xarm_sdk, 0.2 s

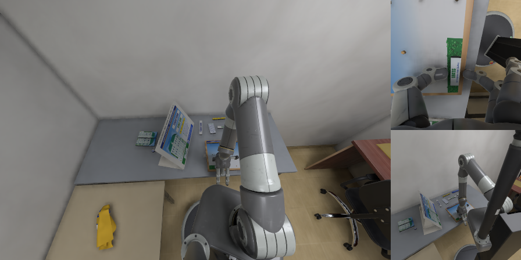R 378 128 21, -5 -2 -100, -92 -38 6, 31, tips 0 -29 158, 30 114 165, 0 25 160, -30 114 166. Base. Camera 7 180 988, 53 19 -83, 33 -94 0
arm.set_servo_cartesian([377.6, 128.2, 21.4, 176.6, 0.0, -67.5])
arm.set_gripper_position(173)
arm.move_thumb(0.0, -29.0, 157.6)
arm.move_index(30.3, 114.4, 165.3)
arm.move_middle(0.0, 25.3, 160.4)
arm.move_ring(-30.3, 113.7, 165.7)
base.move(0.0, 0.0, 0.0)

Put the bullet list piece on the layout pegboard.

arm.set_gripper_position(190)
arm.move_thumb(0.0, -29.6, 157.8)
arm.move_index(30.3, 123.4, 158.3)
arm.move_middle(0.0, 27.3, 160.5)
arm.move_ring(-30.3, 123.7, 157.7)
base.move(0.1, 0.0, 0.0)
